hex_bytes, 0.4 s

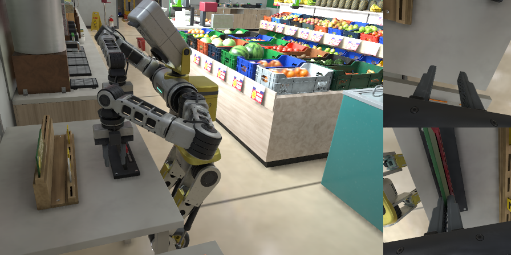R -267 472 1167, 0 100 0, -94 0 -35, 4. L -213 504 847, 0 100 0, 94 0 35, 38. Base. Camera 677, 2 41 91, 100 -5 0

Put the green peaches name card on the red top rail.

803806823800800800FF4800800800800800800A81800800800
